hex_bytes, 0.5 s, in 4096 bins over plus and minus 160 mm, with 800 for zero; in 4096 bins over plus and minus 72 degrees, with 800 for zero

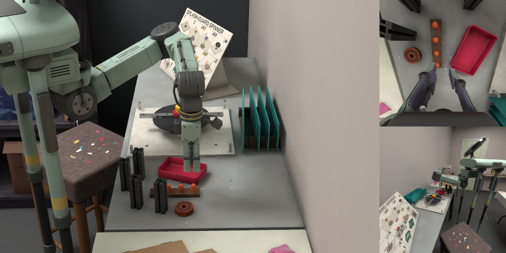R -8 821 1317, 0 100 1, 2 -1 100, 28. Base. Camera 908, -1 47 88, 100 2 0

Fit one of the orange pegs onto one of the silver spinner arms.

7E67609238067FD7EFC39800800800
